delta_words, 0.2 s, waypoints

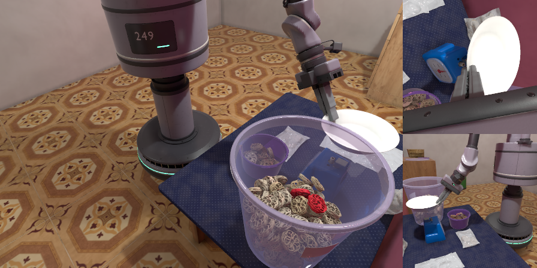R 329 415 535, 30 79 -54, 41 -62 -67, 2. Camera 654, -5 65 76, 100 7 0

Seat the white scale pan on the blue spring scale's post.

R left 1 tipaway 0 close 2
